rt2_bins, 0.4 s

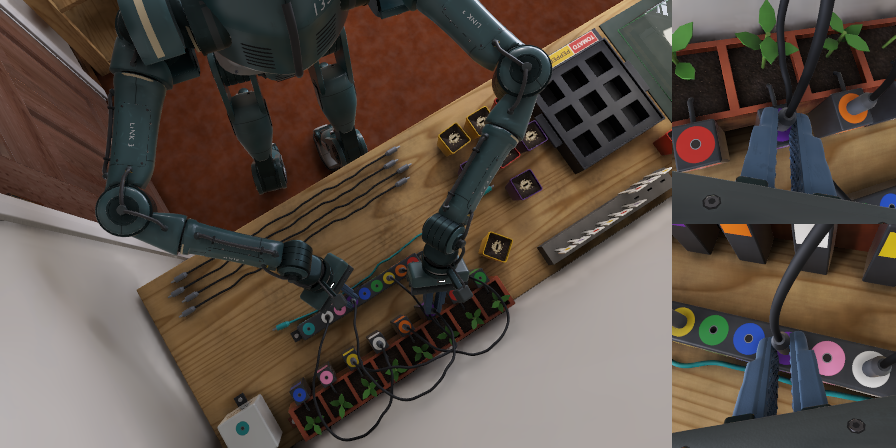R 598 -47 56, 52 38 -77, 61 -80 1, 11. L 670 110 101, 63 -16 -76, -22 -98 2, 11. Base. Camera 563 -92 1040, -13 7 -99, 34 94 2

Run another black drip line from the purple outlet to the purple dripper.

0 127 127 123 129 130 128 255 126 128 123 128 131 128 255 128 128 128
